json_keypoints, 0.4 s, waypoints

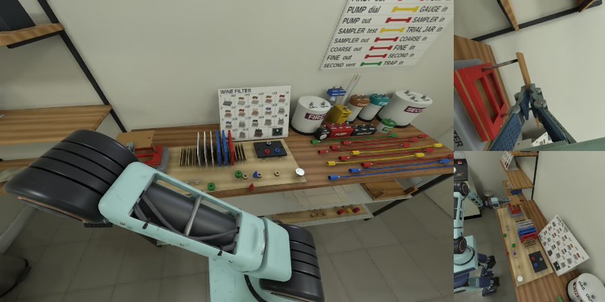R 495 463 188, 100 1 1, -1 0 100, 4. Base. Camera -1 124 638, 68 -9 -73, -14 -99 0
{"arm": {"points": [374.8, 462.1, 187.1, 494.8, 462.8, 176.0, 494.7, 462.8, 199.5]}, "base": [0.0, 0.0, 0.000]}

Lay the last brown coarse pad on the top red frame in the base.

{"arm": {"points": [375.6, 461.3, 164.4, 495.6, 462.0, 155.0, 495.5, 462.0, 175.0]}, "base": [0.1, 0.2, 0.000]}
